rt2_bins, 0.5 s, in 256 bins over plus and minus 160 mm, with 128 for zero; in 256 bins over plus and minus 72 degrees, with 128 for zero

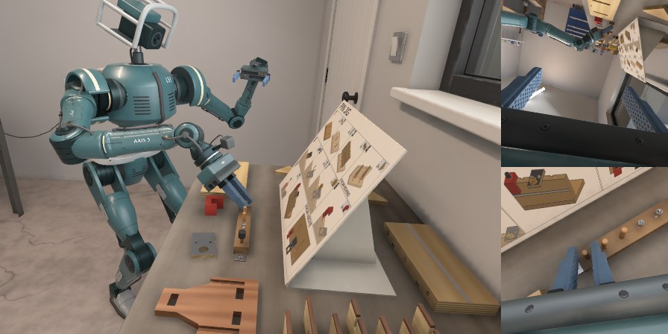R 702 -168 876, 70 21 -68, 29 -96 0, 18. L 311 309 1089, 44 -87 -22, 89 46 -6, 110. Base. Camera 1131 -699 1240, -57 73 -37, 77 63 5

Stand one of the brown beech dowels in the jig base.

0 128 128 127 128 128 128 251 128 128 128 128 128 128 0 128 128 128
